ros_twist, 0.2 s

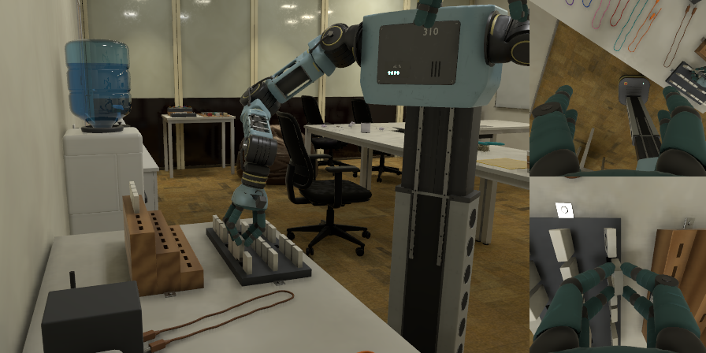R 438 -276 88, 19 -12 -97, 83 -51 22, 5, tips 19 -10 130, 19 11 130, -19 12 131, -19 -11 130. L 503 233 562, 0 0 -100, 0 -100 0, 112, tips 19 66 131, 19 -66 131, -19 -66 131, -19 66 131. Base. Camera 1240 457 468, -76 -62 -20, -64 77 1

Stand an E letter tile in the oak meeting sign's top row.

right_twist: {linear: {x: 0.084, y: -0.063, z: 0.139}, angular: {x: 0.00, y: 0.00, z: 0.00}}
right_gripper: {position: 0.000}
right_thumb: {thumb_x: 0.000, thumb_y: 0.000, thumb_z: 0.000}
right_index: {index_x: 0.000, index_y: 0.000, index_z: 0.000}
right_middle: {middle_x: 0.000, middle_y: 0.000, middle_z: 0.000}
right_ring: {ring_x: 0.000, ring_y: 0.000, ring_z: 0.000}
left_twist: {linear: {x: 0.000, y: 0.000, z: 0.000}, angular: {x: 0.00, y: 0.00, z: 0.00}}
left_gripper: {position: 0.112}
left_thumb: {thumb_x: 0.000, thumb_y: 0.000, thumb_z: 0.000}
left_index: {index_x: 0.000, index_y: 0.000, index_z: 0.000}
left_middle: {middle_x: 0.000, middle_y: 0.000, middle_z: 0.000}
left_ring: {ring_x: 0.000, ring_y: 0.000, ring_z: 0.000}
cmd_vel: {linear: {x: 0.000, y: 0.000}, angular: {z: 0.00}}
